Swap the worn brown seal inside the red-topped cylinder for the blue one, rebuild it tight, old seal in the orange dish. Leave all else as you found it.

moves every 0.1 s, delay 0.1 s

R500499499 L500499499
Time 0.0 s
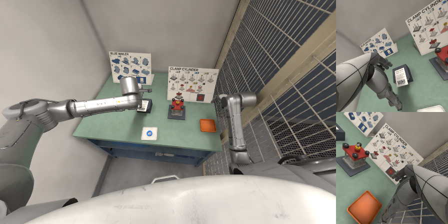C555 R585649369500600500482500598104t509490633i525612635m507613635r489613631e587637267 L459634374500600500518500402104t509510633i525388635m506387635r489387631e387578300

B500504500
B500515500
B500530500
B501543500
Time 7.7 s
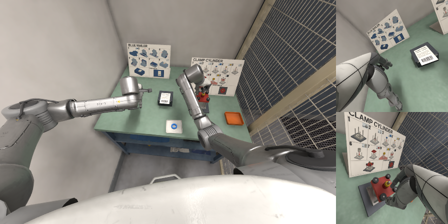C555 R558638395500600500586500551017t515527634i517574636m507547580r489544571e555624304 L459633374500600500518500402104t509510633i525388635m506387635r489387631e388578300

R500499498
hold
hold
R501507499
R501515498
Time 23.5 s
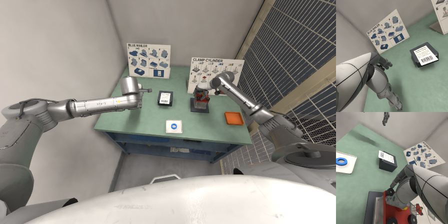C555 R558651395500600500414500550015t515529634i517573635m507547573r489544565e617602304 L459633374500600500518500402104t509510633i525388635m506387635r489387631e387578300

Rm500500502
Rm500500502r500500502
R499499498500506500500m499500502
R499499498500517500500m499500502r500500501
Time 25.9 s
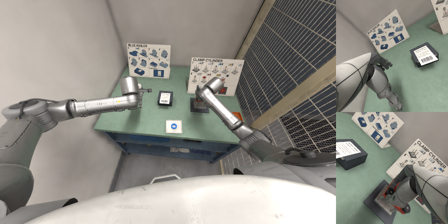C555 R558651395502600499478501598009t516533634i516569635m507548574r489544565e605619295 L459633374500600500518500402104t509510633i525388635m506387635r489387631e387578300

R500498499499450502500t500508498i501492498m500500499r500500499
R499498499500461503500t500501500i500501500m500500502r500499502
Rt500500499
R499498499500505501500t500500499i500501500
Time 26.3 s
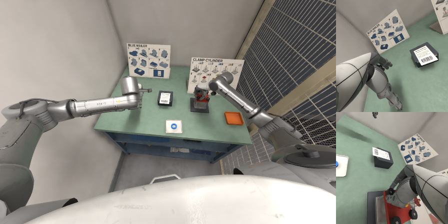C555 R558651395501600500419501559010t515532634i516569635m507548572r489544563e618603303 L458633374500600500518500402104t509510633i525388635m506387635r489387631e387578300

R499498499500528500500i500501500
R499499499500545500500t500500501i500501500e481533481
R498499499500554500500t500499500i500502500
R498499499501557500500
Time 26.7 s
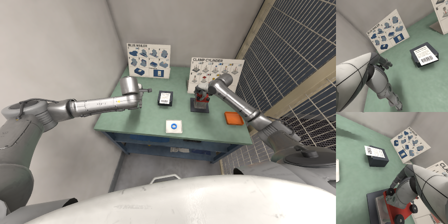C555 R558651395500600499442501581013t515531633i516571635m507548573r489544565e615609298 L458633374500600500518500402104t509510633i525388635m506387635r489387631e387578300

R498498500501558499500t500499500i500501500
R499499500501558499500t500498500m500500502r500500503
R499499500501558498500t500501501i500497500m500499507r500500507
R499499499500558498500t501503501i500496500
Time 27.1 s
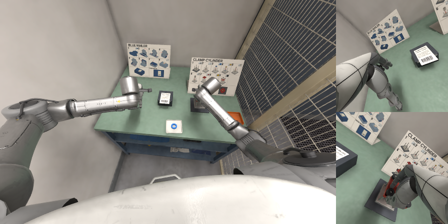C555 R558651395498600499521501598015t515529634i517573635m507548574r489544565e596624295 L459633374500600500518500402104t509510633i525388635m506387635r489387631e387578300

R499498499500551498500i500495500
R498498498500540498500t500501500i500499500e458494522
Rt501506498i501493498m500500499r500500499
R500499498499495498500t501512496i502487496m500500496r500500497
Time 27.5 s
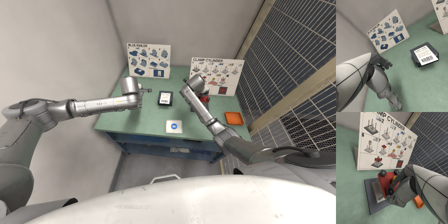C555 R558651395498600501580501559011t515531635i517571636m507547580r489544571e574626301 L459633374500600500518500402104t509510633i525388635m506387635r489387631e388577300

R501499498499472499500t501515495i502482494r500500497
R501499498500454499500t501514496m500500496r500500497
R500499498500445500500t501514496m500500497r500500497e557494483
R500499497500443501500t501514496m500500497r500500497
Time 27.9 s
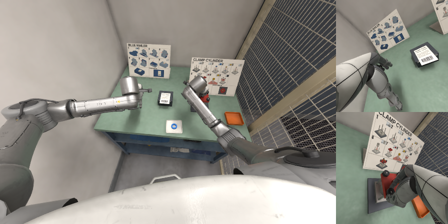C555 R558651395500600500558500582008t516534633i516570635m507547576r489544568e582626298 L459633373500600500518500402104t509510633i525388635m506387635r489387631e388578300

R500499498500442501500t501514496m500500497r500500497
R500499498500442501500t501514496m500500497r500501497
R500499498500442502500t501514496m500500497r500501497
R501499499500443502500t501514496m500500497r500501497
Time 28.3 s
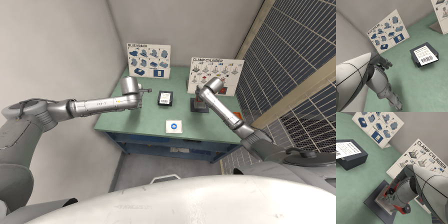C555 R557651395502600499478501597008t516534634i516569635m507547572r489544564e606618295 L459633374500600500518500402104t509510633i525388635m506387635r489387631e387578300

R501498500500449502500t500507498i501492498m500500499r500500499
R500498500500461502500t500501500i500501500m500500502r500499502
Rt500501500
R500498500500506501500t500501499i500502500
